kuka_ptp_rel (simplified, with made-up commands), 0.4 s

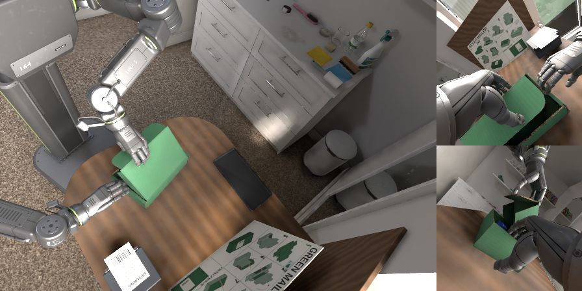R joints 33 44 -43 79 129 -59 -89, 511 -151 57, 11 60 -80, 13 79 60, 60, tips 13 2 104, 18 75 105, 3 76 105, -11 76 102, -23 77 91. L joints 105 10 -113 105 57 -69 100, 505 -55 166, 6 0 -100, -99 11 -6, 57, tips 13 -3 104, 18 -73 105, 3 -73 105, -10 -73 102, -23 -74 92. Torso joints 734. Base. Camera 787 -272 888, -11 51 -86, 81 55 22

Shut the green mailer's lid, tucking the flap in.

R: PTP_REL {A1 0.17, A2 0.10, A3 -0.01, A4 0.15, A5 -0.01, A6 -0.01, A7 0.29}
R: GRIP(45.6)
R: SET_index({index_x 0.0, index_y 1.1, index_z -0.8})
L: PTP_REL {A1 -4.45, A2 -2.93, A3 -6.95, A4 2.20, A5 -19.97, A6 -5.37, A7 13.83}
L: GRIP(40.1)
L: SET_thumb({thumb_x -0.3, thumb_y -5.5, thumb_z -0.1})
L: SET_index({index_x -0.4, index_y 2.3, index_z -0.2})
L: SET_middle({middle_x 0.0, middle_y 1.9, middle_z -0.1})
L: SET_ring({ring_x -0.1, ring_y 4.6, ring_z 0.2})
L: SET_little({little_x 0.0, little_y 5.0, little_z 0.0})
SET_torso({t1 -2.1})
